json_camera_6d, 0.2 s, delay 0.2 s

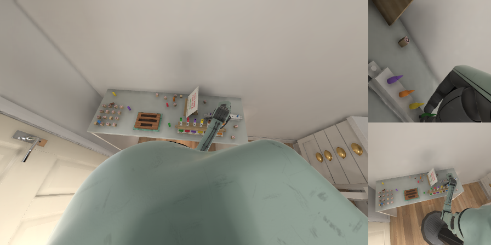R 283 -59 866, 43 39 82, 12 -92 37, 0, tips 19 44 148, 22 69 149, 8 53 85, -13 48 75. Base. Head -33 62. Camera 775, 0 -47 -88
{"arm": {"position": [0.283, -0.059, 0.866], "rotation": [-0.895, 0.065, 0.441, 0.118, -0.920, 0.375], "gripper": 0.000, "thumb": [0.019, 0.044, 0.148], "index": [0.022, 0.069, 0.149], "middle": [0.008, 0.053, 0.085], "ring": [-0.013, 0.048, 0.075]}, "base": [0.000, 0.000, 0.000], "head": [-0.576, 1.084]}

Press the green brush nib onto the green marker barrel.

{"arm": {"position": [0.261, -0.091, 0.820], "rotation": [-0.892, 0.047, 0.451, 0.140, -0.917, 0.373], "gripper": 0.000, "thumb": [0.020, 0.048, 0.147], "index": [0.022, 0.067, 0.149], "middle": [0.008, 0.053, 0.081], "ring": [-0.013, 0.049, 0.072]}, "base": [0.000, 0.000, 0.000], "head": [-0.575, 1.084]}
